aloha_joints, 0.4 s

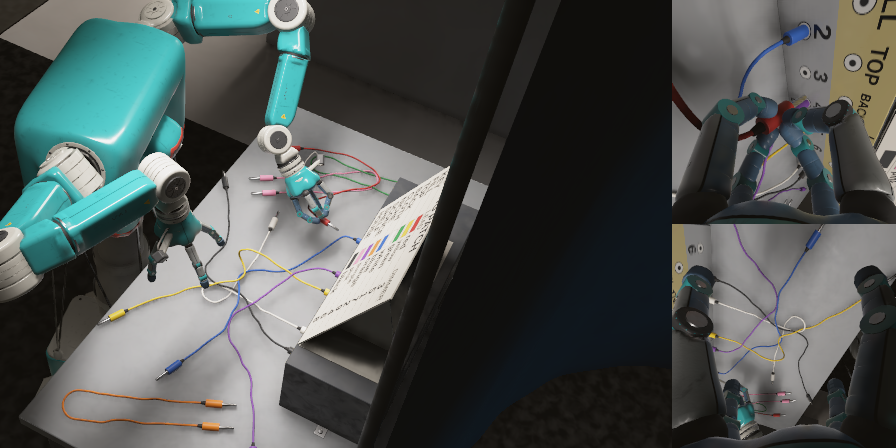R joints 135 107 -105 138 115 -89 -81, 292 -348 302, 18 0 -98, -69 71 -12, 126, tips 0 -73 123, 73 0 123, 0 73 123, -73 0 123. L joints 109 30 -116 110 33 -47 -21, 510 8 113, 67 -31 -67, 73 44 52, 10, tips 0 8 117, 16 0 122, 0 -16 122, -4 0 116. Torso joints 465. Base. Camera 590 -1265 1513, -2 67 -74, 98 18 13
[1.900, 0.523, -2.021, 1.918, 0.576, -0.827, -0.359, 0.08, 0.000, 0.008, 0.117, 0.016, 0.000, 0.122, 0.000, -0.016, 0.122, -0.004, 0.000, 0.116, 2.360, 1.868, -1.838, 2.407, 2.002, -1.550, -1.411, 1.00, 0.000, -0.073, 0.123, 0.073, 0.000, 0.123, 0.000, 0.073, 0.123, -0.073, 0.000, 0.123, 0.465, 0.000, 0.000, 0.000]

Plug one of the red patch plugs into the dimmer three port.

[1.793, 0.277, -2.001, 1.569, 0.695, -0.891, -0.347, 0.00, 0.000, 0.003, 0.115, -0.007, 0.000, 0.108, 0.000, 0.007, 0.108, 0.005, 0.000, 0.110, 2.360, 1.868, -1.838, 2.407, 2.002, -1.550, -1.411, 1.00, 0.000, -0.073, 0.123, 0.073, 0.000, 0.123, 0.000, 0.072, 0.123, -0.072, 0.000, 0.123, 0.465, 0.000, 0.000, 0.000]
